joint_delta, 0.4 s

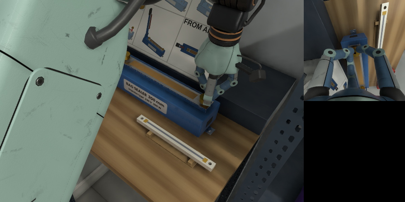R joints 17 28 83 3 60 -134, 516 -158 105, -1 0 -100, -44 90 0, 8, tips 0 -9 142, 13 6 144, -10 -8 139. Torso joints 240. Base. Camera 48 -141 517, 70 17 -70, 28 -96 4

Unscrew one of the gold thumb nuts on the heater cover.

R495502503503495196492t500502499i488495494m509506498 B500500500
